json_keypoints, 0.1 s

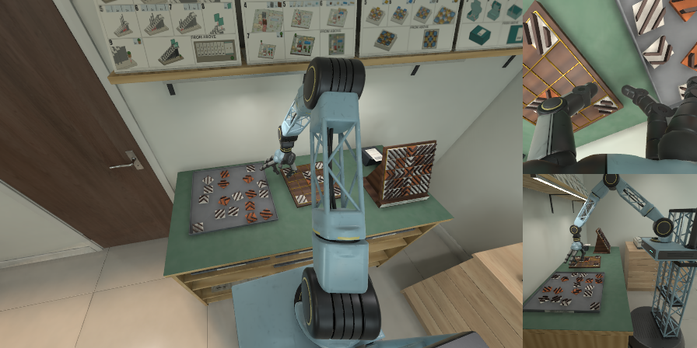R 735 -127 99, -1 0 -100, 61 79 0, 41, tips 0 -33 176, 30 124 157, 0 31 178, -30 124 157. Base. Head -14 47. Camera 17 184 920, 66 -17 -73, -24 -97 0
{"arm": {"points": [736.2, -127.8, 219.0, 716.4, -151.4, 99.0, 753.9, -103.1, 98.9], "thumb": [0.0, -33.4, 175.7], "index": [30.3, 124.2, 157.0], "middle": [0.0, 31.0, 177.7], "ring": [-30.3, 124.2, 157.0]}, "base": [0.0, 0.0, 0.000], "head": [-0.247, 0.821]}

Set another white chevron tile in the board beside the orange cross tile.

{"arm": {"points": [744.2, -76.1, 209.9, 725.7, -100.3, 89.9, 762.0, -51.1, 89.9], "thumb": [0.0, -33.4, 176.1], "index": [30.3, 124.4, 156.8], "middle": [0.0, 31.4, 177.8], "ring": [-30.3, 124.4, 156.9]}}
